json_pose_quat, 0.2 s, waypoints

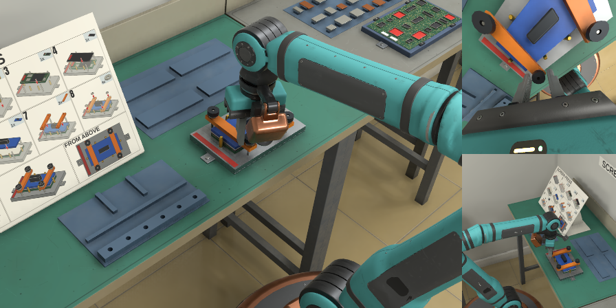R 339 58 63, 0 0 -100, -35 -94 0, 32. Camera -451 742 984, 57 -46 -68, -58 -81 6
{"arm": {"position": [0.339, 0.058, 0.063], "rotation": [0.001, -0.984, 0.177, -0.001], "gripper": 0.032}}

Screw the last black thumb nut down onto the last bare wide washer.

{"arm": {"position": [0.340, 0.059, 0.063], "rotation": [0.002, -0.984, 0.177, -0.001], "gripper": 0.015}}
